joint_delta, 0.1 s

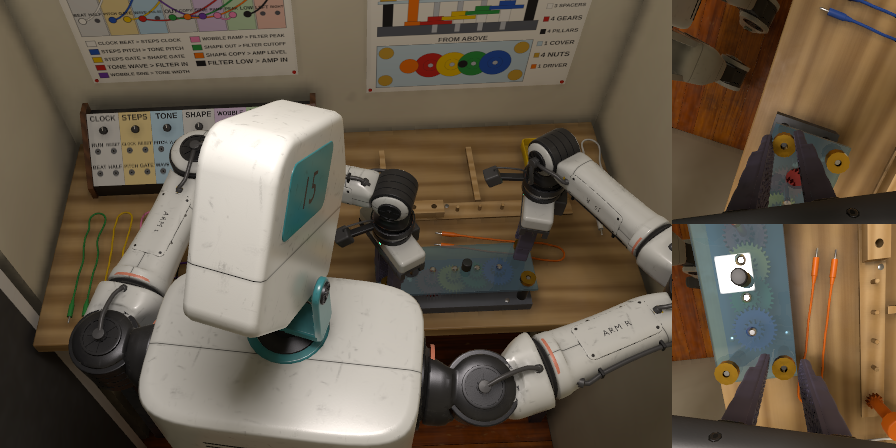R joints 109 66 -109 106 -83 87 134, 435 -348 94, 0 0 -100, 100 -10 0, 36. L joints 95 -6 -90 93 95 -90 -134, 328 -111 93, 0 0 -100, 80 60 0, 25. Torso joints 364. Base. Camera -299 -128 1178, 56 10 -82, 13 -99 -3

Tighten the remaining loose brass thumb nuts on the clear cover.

R498500503500500501600505 L495500504498495495398511 B500500500
